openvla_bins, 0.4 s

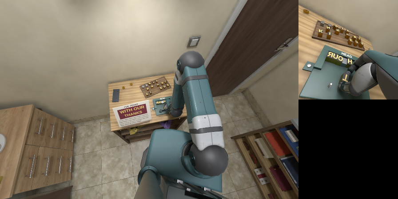R 132 67 994, -19 45 87, 15 -87 48, 9, tips 16 31 124, 15 64 125, 7 45 62. Base. Head 14 63. Camera 950, 0 -45 -89

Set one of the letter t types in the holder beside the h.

127 129 129 131 137 43 0 128 128 128 128 128 128 128 128 128 128 128 128 128 128
